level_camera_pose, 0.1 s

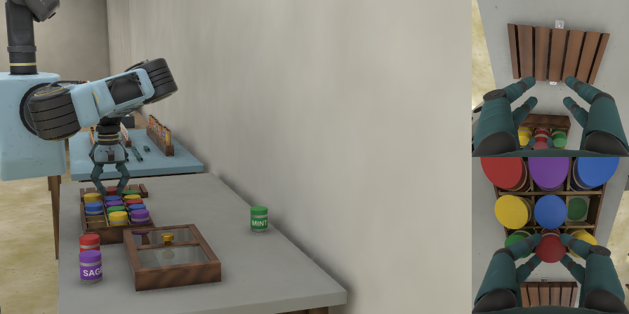R -363 422 1701, 0 100 0, -96 0 -27, 24, tips 19 -19 131, 19 21 130, -19 22 131, -19 -21 130. L -405 396 1890, 0 100 0, 94 0 34, 43, tips 19 29 131, 19 -30 131, -19 -29 131, -19 29 131. Base. Camera 502, 0 19 98, 100 1 0
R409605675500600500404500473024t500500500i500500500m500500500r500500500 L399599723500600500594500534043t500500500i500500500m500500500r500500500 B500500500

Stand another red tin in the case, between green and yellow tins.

R409609675500600500404500473009t500511497i500483494m500481494r500518494
